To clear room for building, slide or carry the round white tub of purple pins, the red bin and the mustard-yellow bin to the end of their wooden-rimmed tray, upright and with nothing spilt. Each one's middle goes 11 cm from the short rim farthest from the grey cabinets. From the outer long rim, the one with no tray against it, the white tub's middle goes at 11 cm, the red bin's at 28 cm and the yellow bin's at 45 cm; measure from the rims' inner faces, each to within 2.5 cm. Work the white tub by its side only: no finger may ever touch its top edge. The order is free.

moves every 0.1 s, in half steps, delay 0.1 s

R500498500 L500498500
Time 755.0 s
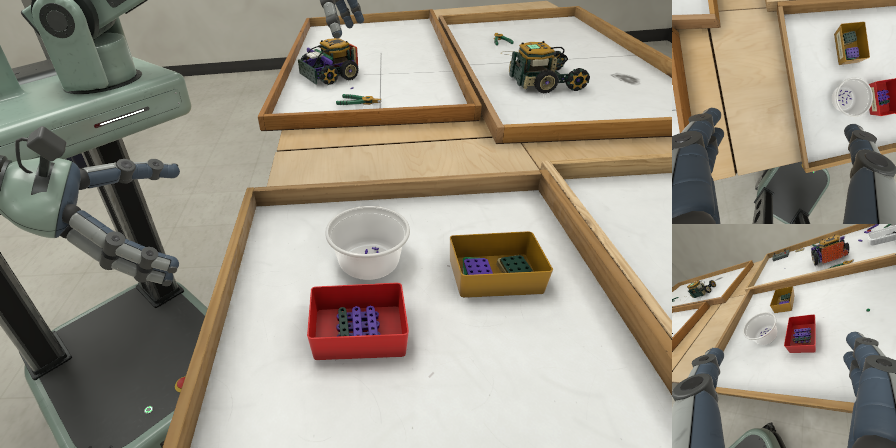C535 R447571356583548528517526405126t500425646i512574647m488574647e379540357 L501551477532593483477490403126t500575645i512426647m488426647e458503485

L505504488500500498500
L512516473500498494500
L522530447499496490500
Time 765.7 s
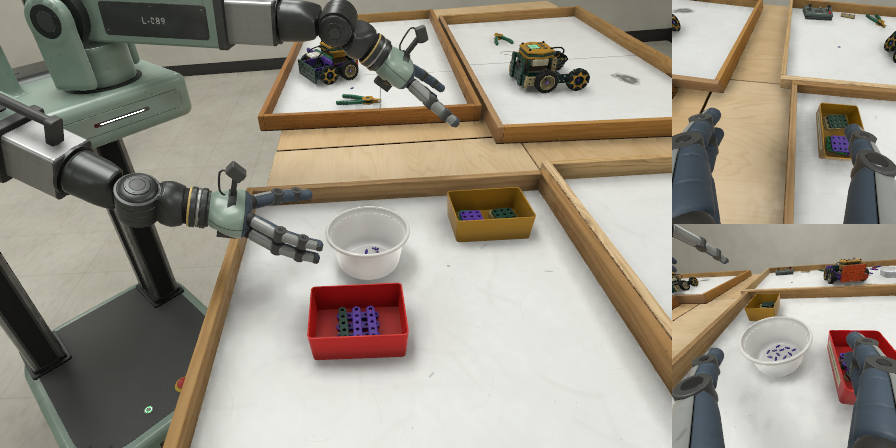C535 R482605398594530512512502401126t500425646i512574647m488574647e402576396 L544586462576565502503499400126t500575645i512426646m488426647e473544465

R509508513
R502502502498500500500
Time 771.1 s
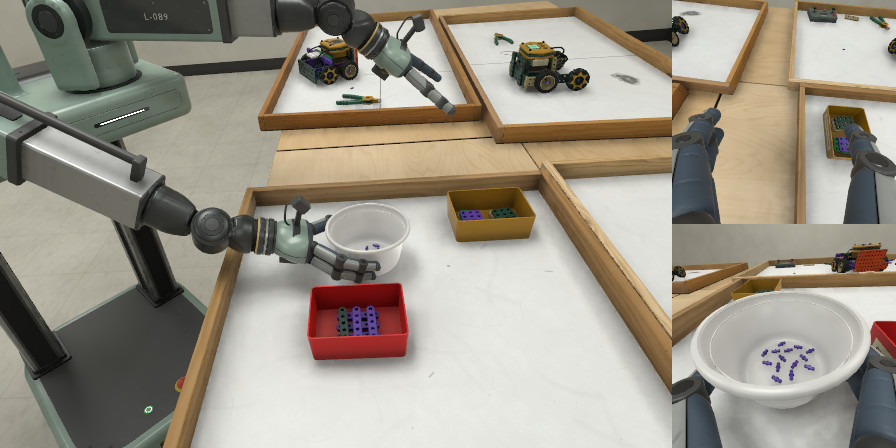C535 R502623403595529512512501401107t500436646i512563647m488558647e422593400 L543583466576565502503500400126t500575645i512426646m488426647e472542468

R477494514500474500500
R470494520500466500500
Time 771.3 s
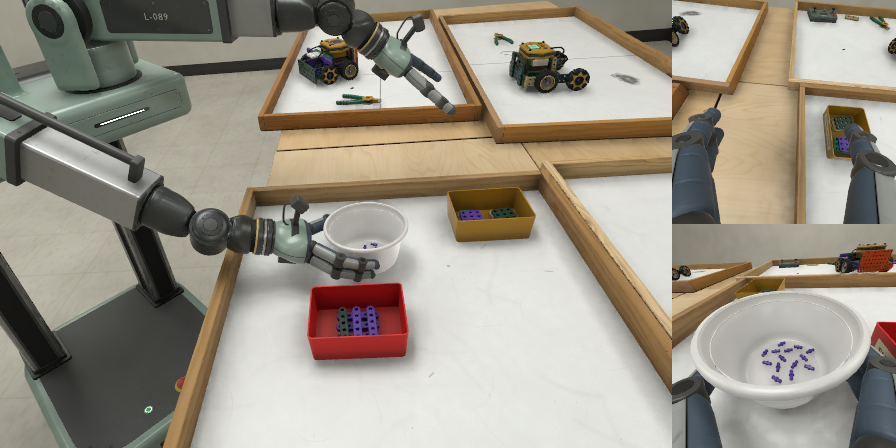C535 R501623404594529516516500401107t500436646i512563647m488558647e422593399 L543583466576565502503500400126t500575645i512426646m488426647e472542468

R464496523500458500500
R462496527500454500500
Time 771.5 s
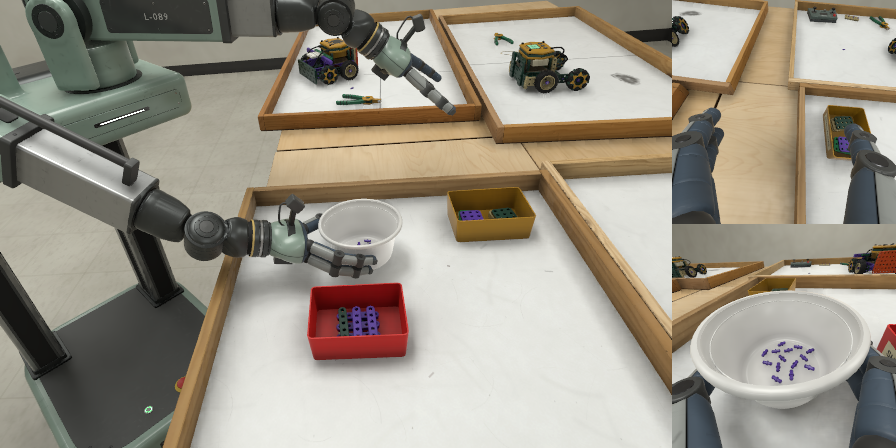C535 R498622406592529525526500403107t500436646i512563647m488558647e420593397 L543583466576565502503500400126t500575645i512426646m488426647e472542468

R460496529500452500500
R458496529500452500500
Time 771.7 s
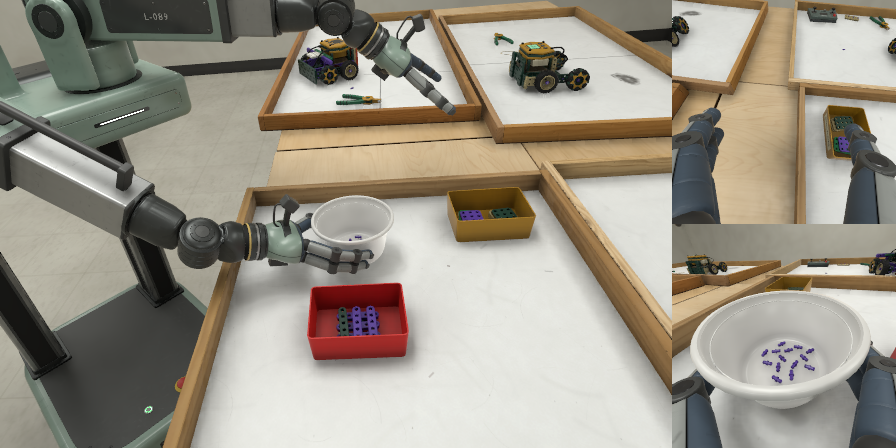C535 R495622408589529536538500407107t500436646i512563647m488558647e420592393 L543583466576565502503500400126t500575645i512426646m488426647e472542468

R458498527500450500500
R458498527500450500500
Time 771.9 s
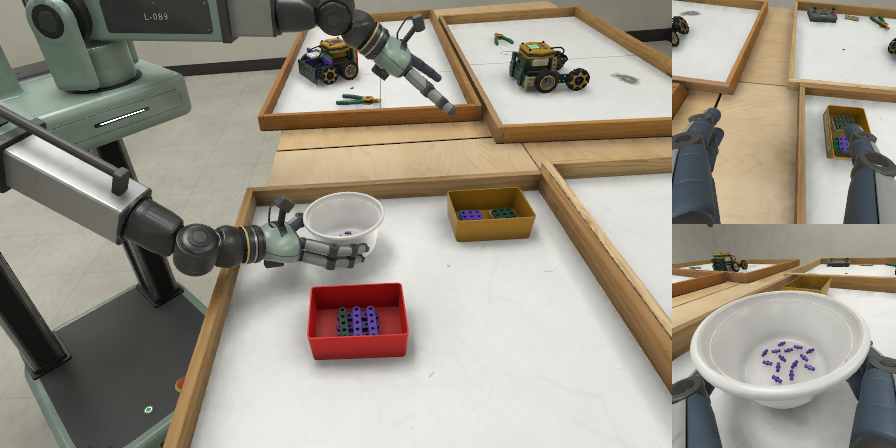C535 R492622411583529548550500413107t500436646i512563647m488558647e420592390 L543583466576565502503500400126t500575645i512426646m488426647e472542468

R460498525500450500500
R460498525500452500500
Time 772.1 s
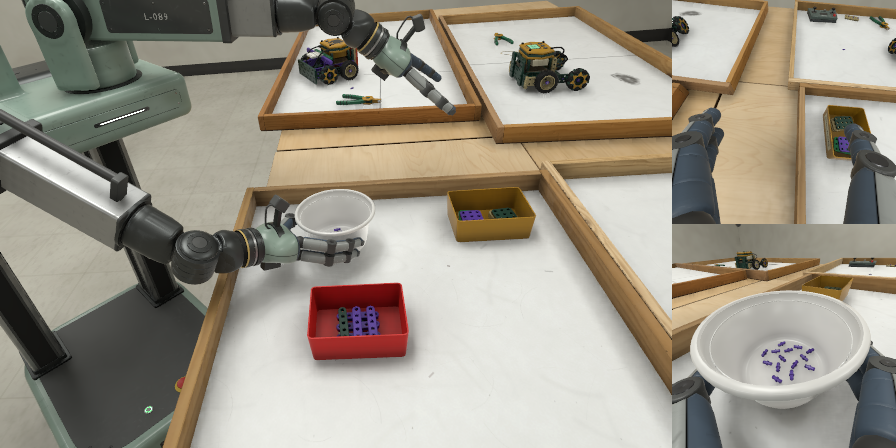C535 R488622414576529559561500421107t500436646i512563647m488558647e421592386 L543583466576565502503500400126t500575645i512426646m488426647e472542468

R462500525500452500500
R462500525500452500500
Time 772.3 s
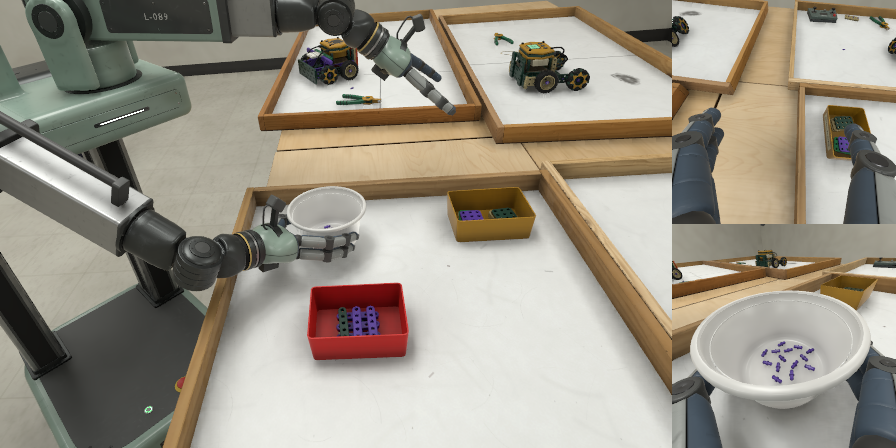C535 R485622416567529568571500430107t500436646i512563647m488558647e422593383 L543583466576565502503500400126t500575645i512426646m488426647e472542468

R464500523500452500500
R466500522500452500500
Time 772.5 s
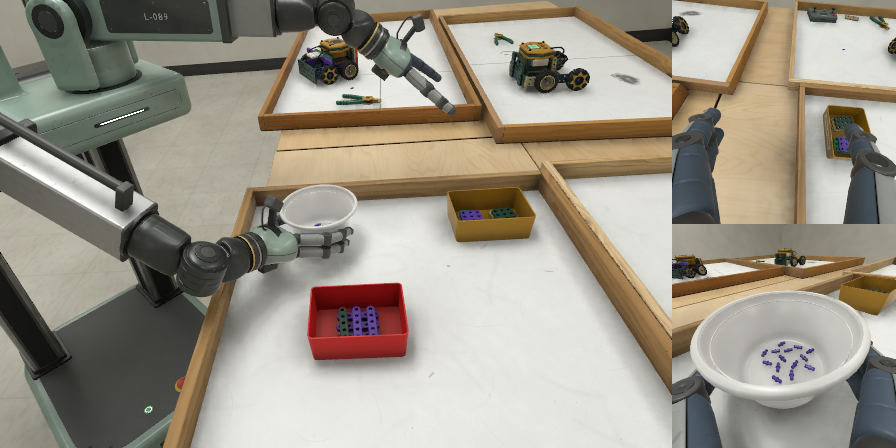C535 R482622418558529576580500440107t500436646i512563647m488558647e425593380 L543583466576565502503500400126t500575645i512426646m488426647e472542468

R471500518500458500500
R477500514500464500500
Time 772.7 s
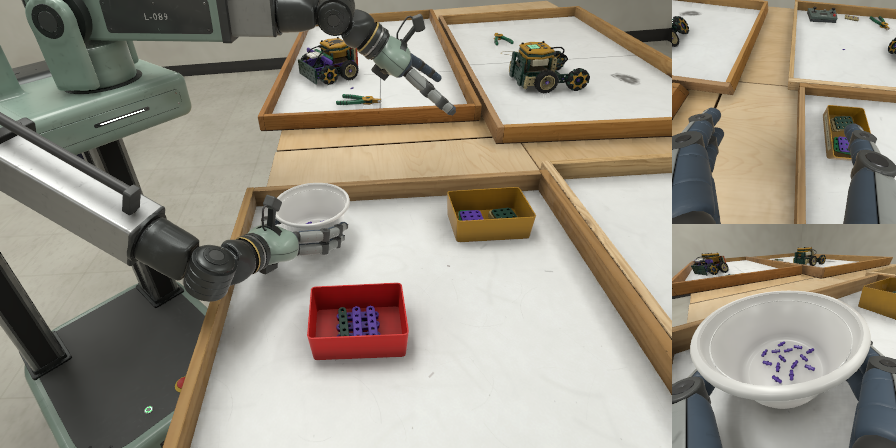C535 R479622420547529583587500451107t500436646i512563647m488558647e428593378 L543583466576565502503500400126t500575645i512426646m488426647e472542468

R481502511500472500500
R485504509500478500500
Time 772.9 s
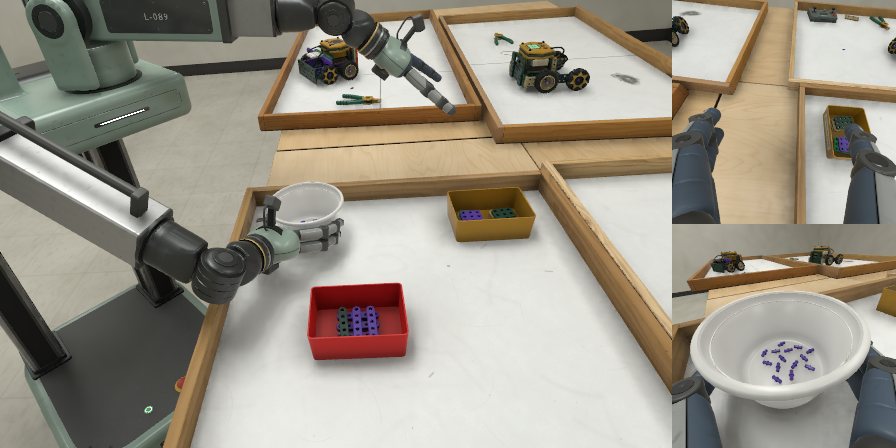C535 R477622422539529587591499459107t500436646i512563647m488558647e431594377 L543583466576565502503500400126t500575645i512426646m488426647e472542468

R489510507502484500500
R494514506502488500500
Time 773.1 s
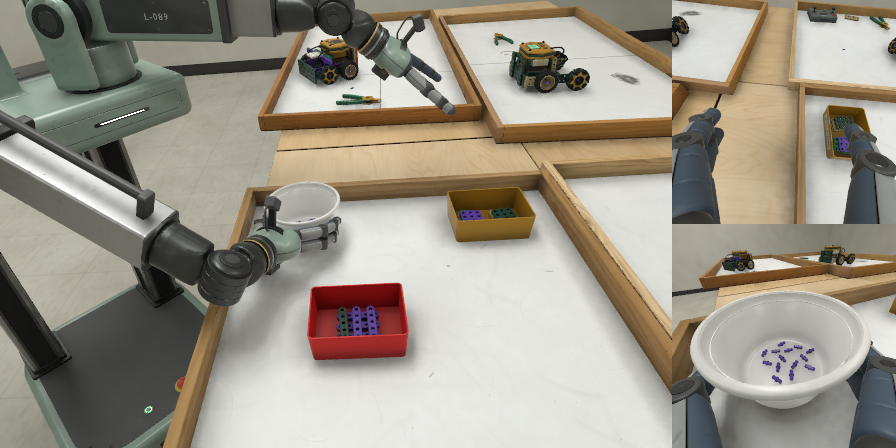C535 R475623422534529589594500465107t500436646i512563647m488558647e433594376 L543583466576565502503500400126t500575645i512426646m488426647e472542468

R496514504
R498508502500496500500t500504501m500495501
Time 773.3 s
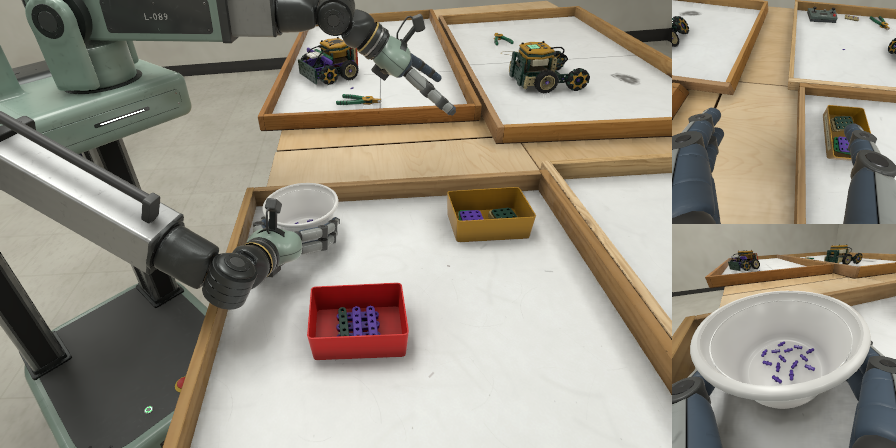C535 R475624423531529591595500468107t500436646i512563647m488558647e435595376 L543583466576565502503500400126t500575645i512426646m488426647e472542468

Rt500501500i500499500m500498500
Rt500499500i500501500m500501500
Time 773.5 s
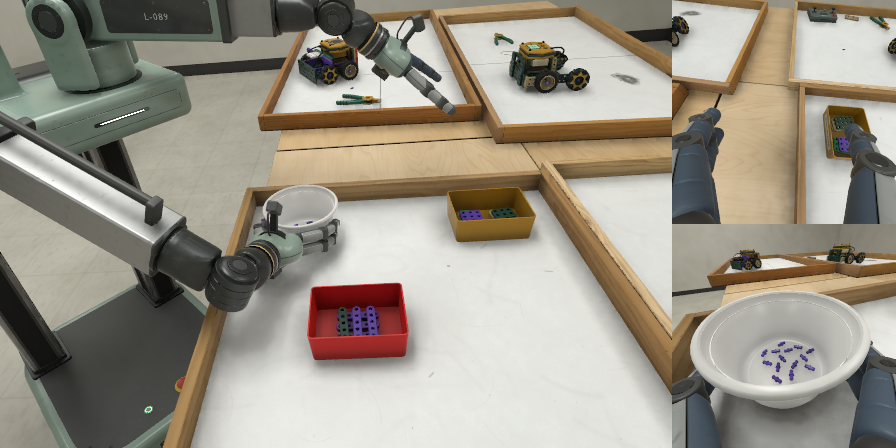C535 R475625423530529591595500469108t500436646i512563647m488558647e435596376 L543583466576565502503500400126t500575645i512426646m488426647e472542468

Rt500497500i500504500m500503500
Rt500495500i500506500m500505500
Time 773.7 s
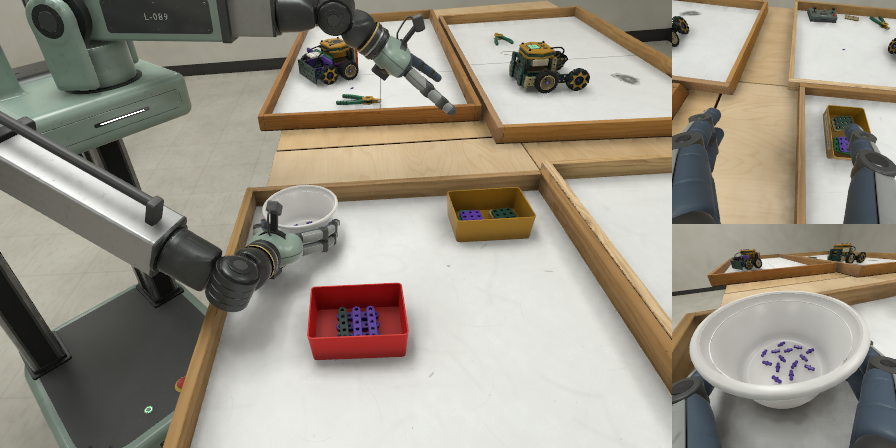C535 R475625423530529591595500469110t500435645i512563647m488559647e435596376 L543583466576565502503500400126t500575645i512426646m488426647e472542468

Rt500490500i500509500m500513500
Rt500492500m500512500
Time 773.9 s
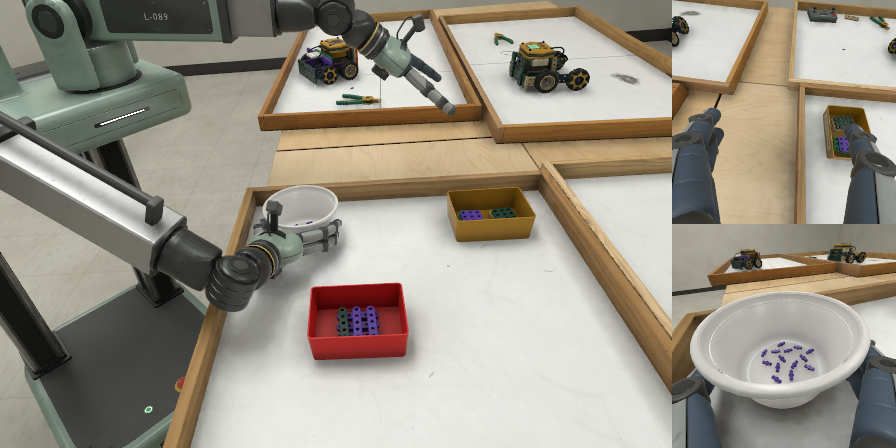C535 R475625423530529591595500469117t500431646i512568647m488563647e435596376 L543583466576565502503500400126t500575645i512426646m488426647e472542468

Rt500496500
Ri500501500
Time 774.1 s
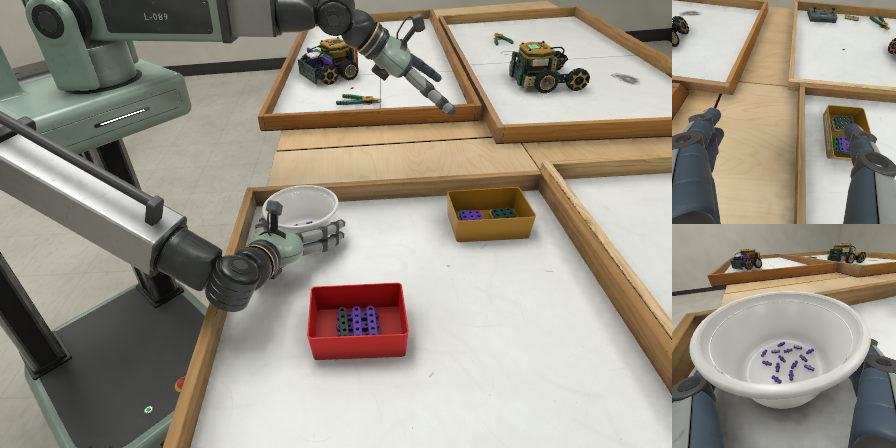C535 R475625423530529591595500469126t500425646i512573647m488573647e435596376 L543583466576565502503500400126t500575645i512426646m488426647e472542468

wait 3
R496498480
R489496459
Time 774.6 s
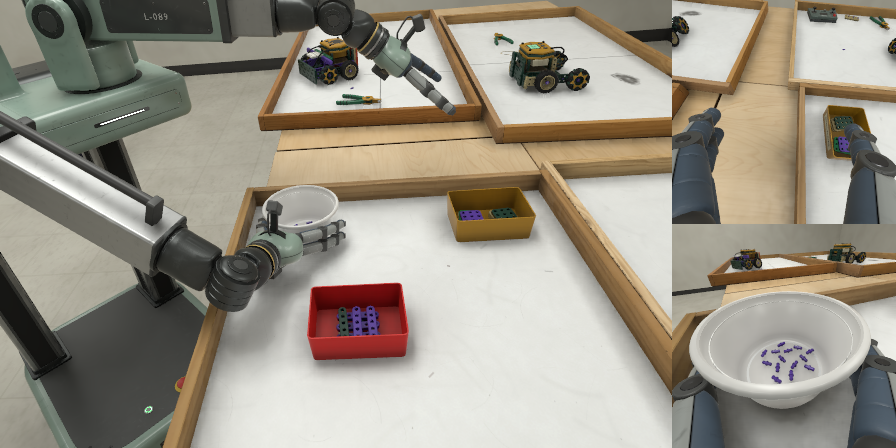C535 R475625423530529591595500469126t500425646i512574647m488574647e435596376 L543583466576565502503500400126t500575645i512426646m488426647e472542468

R485488433
R482478420
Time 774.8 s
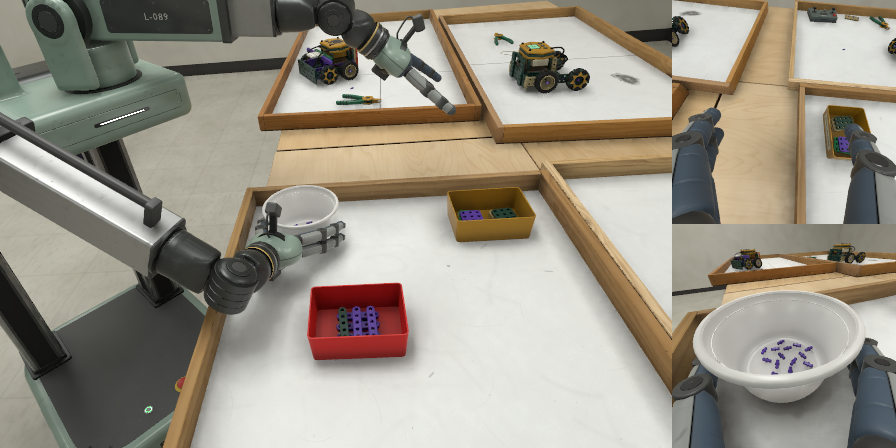C535 R474625421530529591595500469126t500425646i512574647m488574647e435596374 L543583466576565502503500400126t500575645i512426646m488426647e472542468

R486458425
R493438437500502500500
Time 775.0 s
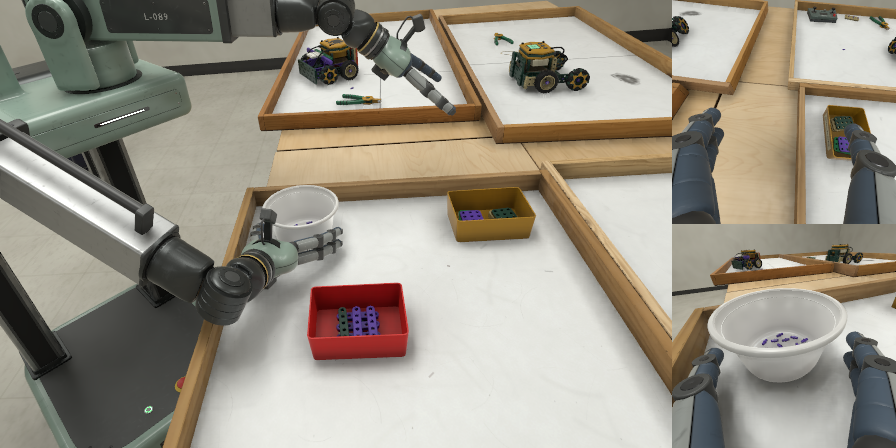C535 R473624415530529591595500469126t500425646i512574647m488574647e434595368 L543583466576565502503500400126t500575645i512426646m488426647e472542468

R502416452498506502500
R509408463494514502500
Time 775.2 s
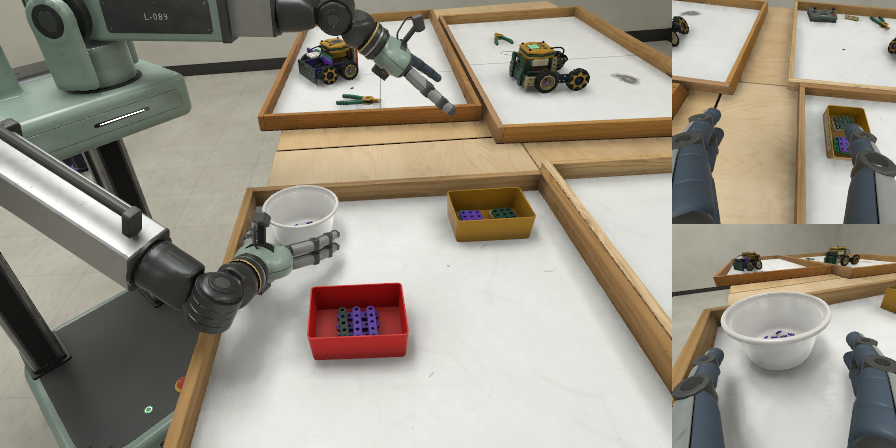C535 R472620409530529591595500469126t500425646i512574647m488574647e433592364 L543583466576565502503500400126t500575645i512426646m488426647e472542468

R513416463492524503500
R515436459490532505500
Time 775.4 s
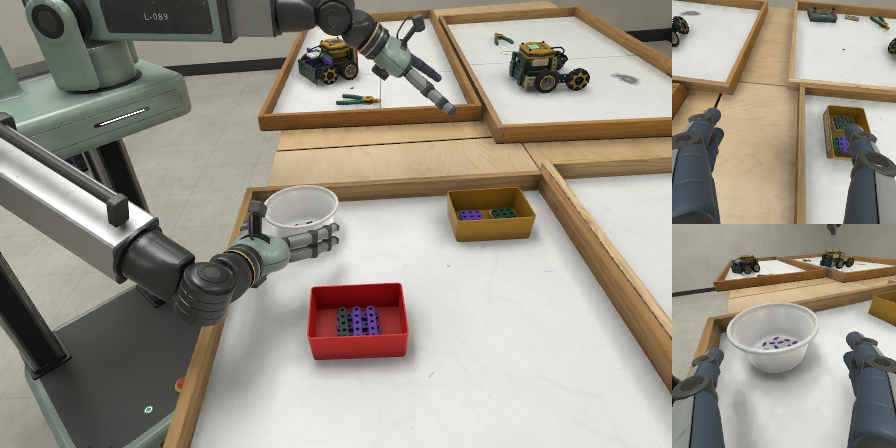C535 R473613406532530590594500466126t500425646i512574647m488574647e432585362 L543583466576565502503500400126t500575645i512426646m488426647e472542468

R518456453487540507500
R518470451487544507500
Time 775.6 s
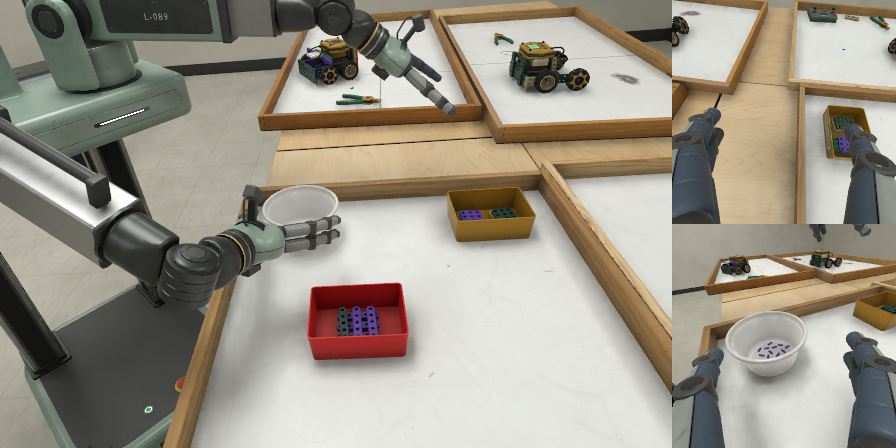C535 R474607403539533586591500459126t500425646i512574647m488574647e429578361 L543583466576565502503500400126t500575645i512426646m488426647e472542468

R518480449485548509500
R518486447485548509500
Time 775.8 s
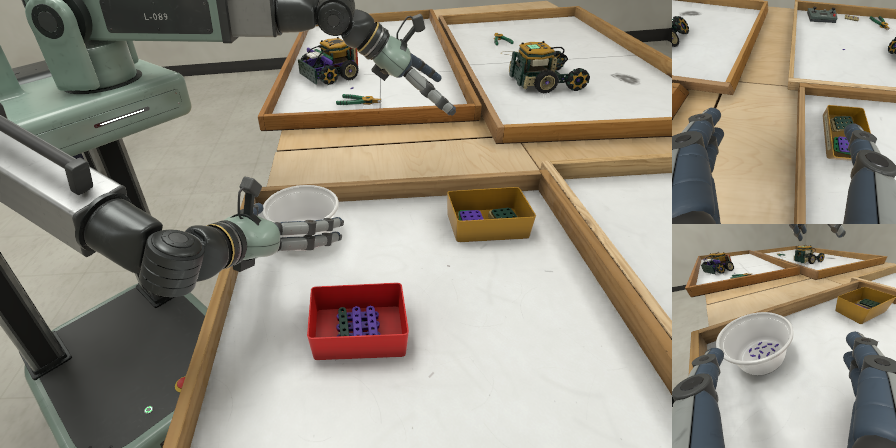C535 R476604399548537580586500448126t500425646i512574647m488574647e426574362 L543583466576565502503500400126t500575645i512426646m488426647e472542468

R518490447487548511500
R518494447489548511500
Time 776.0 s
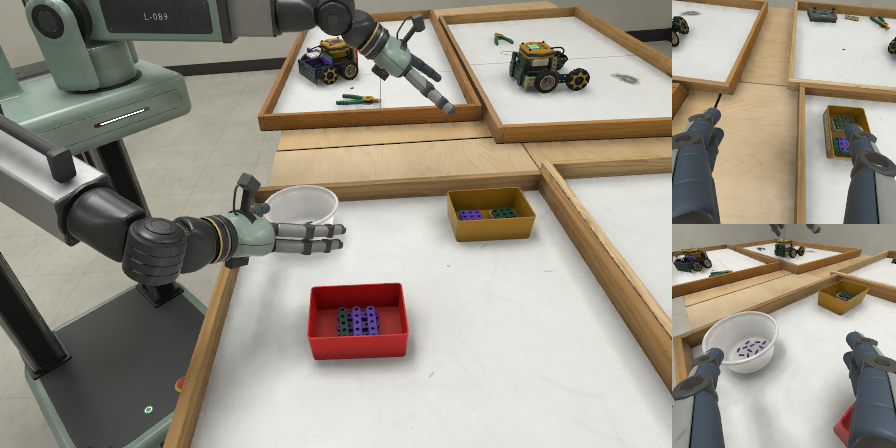C535 R478603394557542571578500437126t500425646i512574647m488574647e422571363 L543583466576565502503500400126t500575645i512426646m488426647e472542468

R518496447489548513500
R518498447489550513500
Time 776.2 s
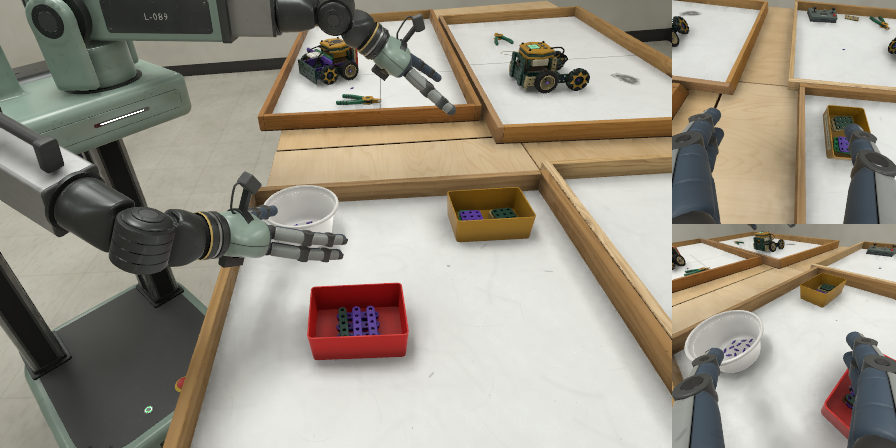C535 R479603390564546562569500428126t500425646i512574647m488574647e419568364 L543583466576565502503500400126t500575645i512426646m488426647e472542468

R518500449489550513500
R518500449491550513500
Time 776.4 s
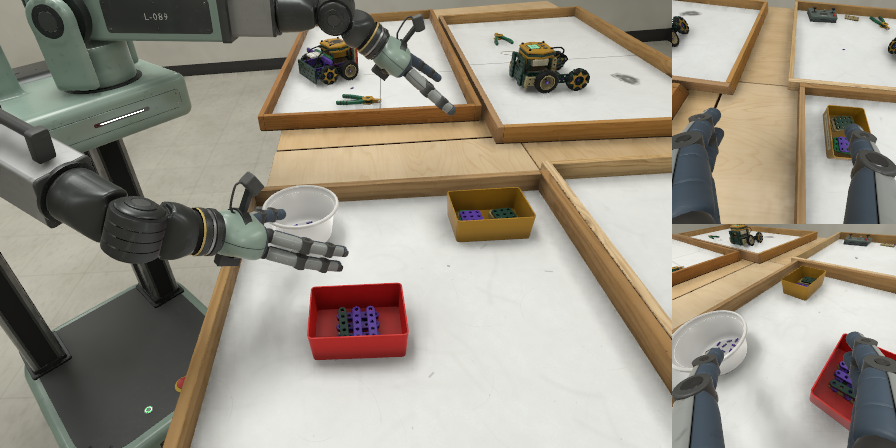C535 R481603385570550551559500419126t500425646i512574647m488574647e417566366 L543583466576565502503500400126t500575645i512426646m488426647e472542468

R520502449493548514500
R520502449493548516500
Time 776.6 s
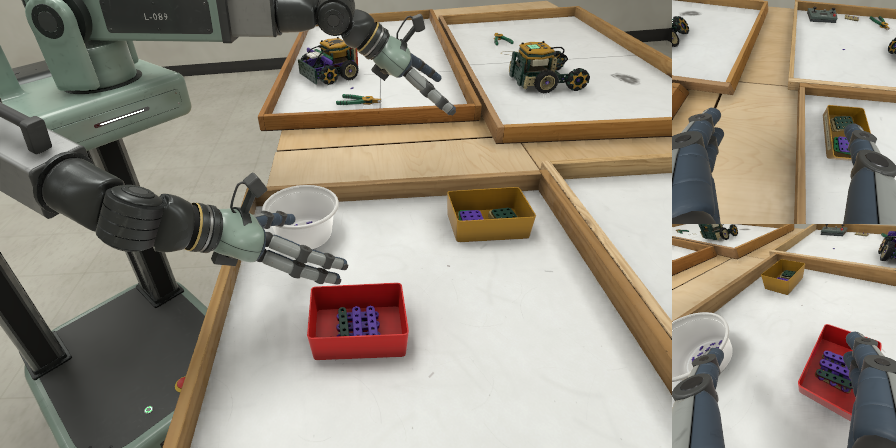C535 R483603381574554540547500412126t500425646i512574647m488574647e416564368 L543583466576565502503500400126t500575645i512426646m488426647e472542468

R520502449495548516500
R520502449495548516500
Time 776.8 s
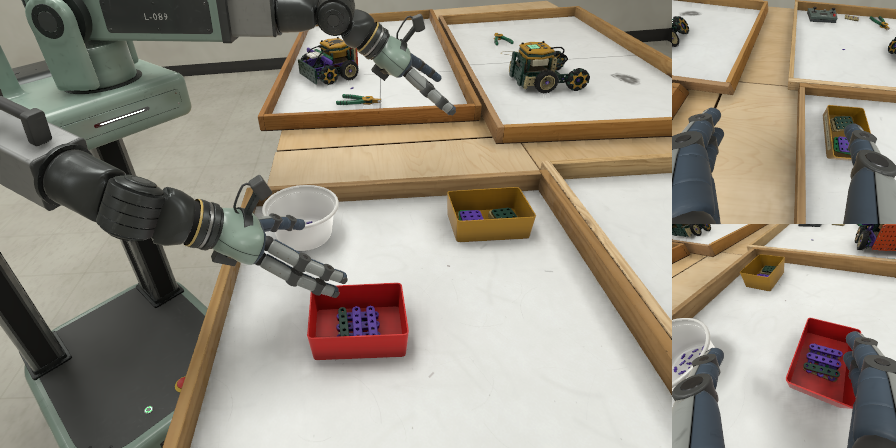C535 R485604377576558529535500406126t500425646i512574647m488574647e416563370 L543583466576565502503500400126t500575645i512426646m488426647e472542468

R518502453497544514500
R517502457497540512500
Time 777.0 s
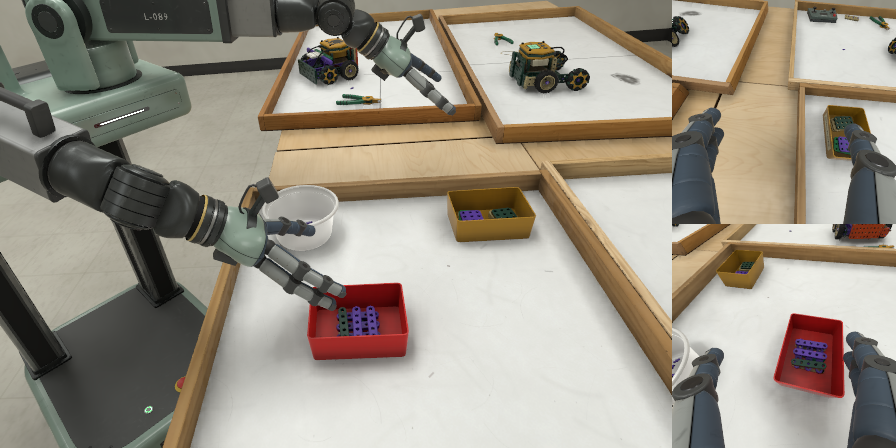C535 R486604372577562518522500403126t500425646i512574647m488574647e417561372 L543583466576565502503500400126t500575645i512426646m488426647e472542468

R515502465499534510500
R512502473500526506500
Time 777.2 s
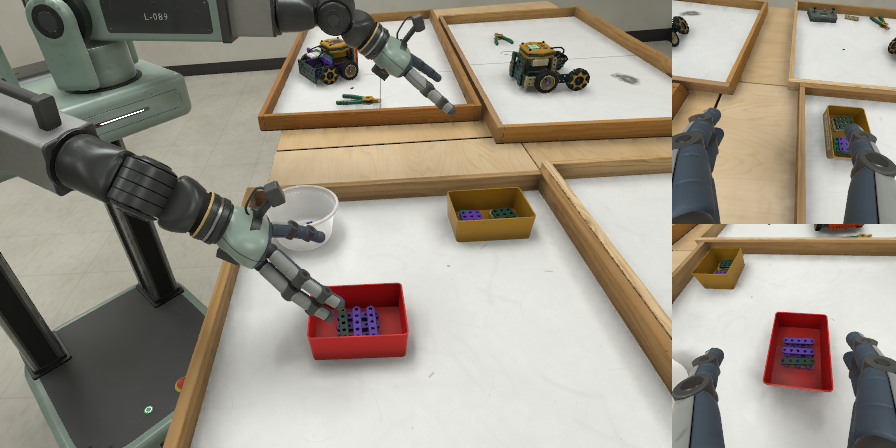C535 R488605369576565508511500401126t500425646i512574647m488574647e419560374 L543583466576565502503500400126t500575645i512426646m488426647e472542468

R507500482500516504500
hold
